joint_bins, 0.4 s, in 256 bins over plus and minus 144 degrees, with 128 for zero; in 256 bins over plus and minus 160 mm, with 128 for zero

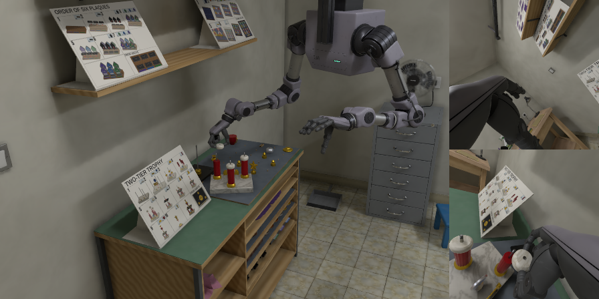R joints -13 21 104 15 -52 22, 423 -374 189, 4 14 -99, 98 -22 1, 21, tips 15 22 108, 23 71 109, 5 45 63, -12 42 56, -28 40 51. L joints -30 12 136 0 -20 0, 420 286 427, 76 4 -65, -65 20 -74, 96, tips 15 12 123, 26 -105 124, 5 -106 125, -16 -106 122, -40 -102 103. Torso joints 681. Base. Camera 1396 1292 975, -48 -79 -38, -85 53 -4

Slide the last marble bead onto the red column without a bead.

132 125 124 126 127 126 16 128 128 128 128 128 128 128 128 128 128 128 128 128 128 128 128 128 128 128 128 128 255 128 128 128 128 128 128 128 128 128 128 128 128 128 128 128 128 128 128 128
